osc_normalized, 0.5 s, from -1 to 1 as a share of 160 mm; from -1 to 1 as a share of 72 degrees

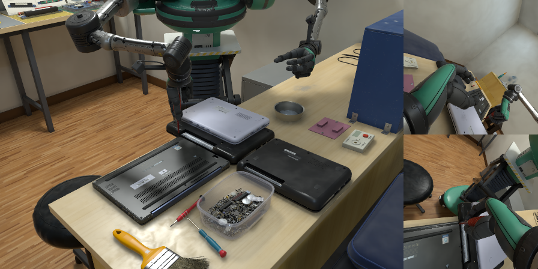R 432 -117 95, 14 8 -99, -99 -7 -14, 10, tips 16 33 124, 24 58 125, 7 57 125, -10 43 56, -22 42 51. L 363 211 207, 37 -93 -2, -93 -36 -3, 42, tips 15 -18 124, 23 -75 126, 6 -75 125, -10 -40 66, -21 -39 60. Base. Camera 1373 -137 584, -85 8 -51, 11 99 -2

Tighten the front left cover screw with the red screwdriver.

[0.002, 0.002, -0.029, 0.004, 0.000, 0.003, 0.99, 0.000, 0.000, 0.000, 0.000, 0.000, 0.000, 0.000, 0.000, 0.000, 0.000, 0.000, 0.000, 0.000, 0.000, 0.000, 0.000, 0.000, 0.000, 0.000, 0.000, 0.000, 0.12, 0.000, 0.000, 0.000, 0.000, 0.000, 0.000, 0.000, 0.000, 0.000, 0.000, 0.000, 0.000, 0.000, 0.000, 0.000, 0.000, 0.000, 0.000]
